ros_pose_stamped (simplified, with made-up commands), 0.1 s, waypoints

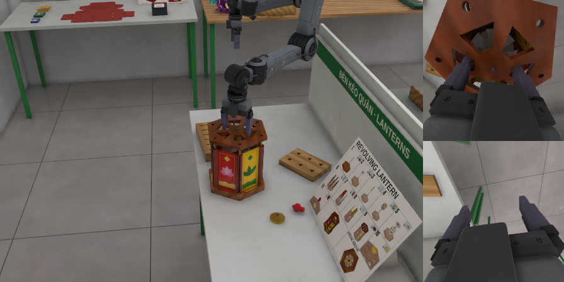R 260 -293 268, 0 0 -100, 0 -100 0, 94. L 374 502 238, 0 -1 -100, 85 -53 0, 81. Base. Camera 597 1887 1080, -8 -84 -54, -99 10 -2
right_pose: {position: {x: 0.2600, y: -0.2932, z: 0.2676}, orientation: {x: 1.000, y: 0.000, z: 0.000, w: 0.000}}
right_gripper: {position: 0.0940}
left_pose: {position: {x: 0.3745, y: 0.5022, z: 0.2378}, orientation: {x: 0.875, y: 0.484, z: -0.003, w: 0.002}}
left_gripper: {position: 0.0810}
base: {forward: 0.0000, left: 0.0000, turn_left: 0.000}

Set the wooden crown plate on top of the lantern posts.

right_pose: {position: {x: 0.2597, y: -0.2932, z: 0.2675}, orientation: {x: 1.000, y: 0.000, z: 0.000, w: 0.000}}
left_pose: {position: {x: 0.3740, y: 0.5023, z: 0.2283}, orientation: {x: 0.878, y: 0.479, z: 0.001, w: 0.000}}
left_gripper: {position: 0.0762}
base: {forward: 0.0000, left: -0.0002, turn_left: 0.000}
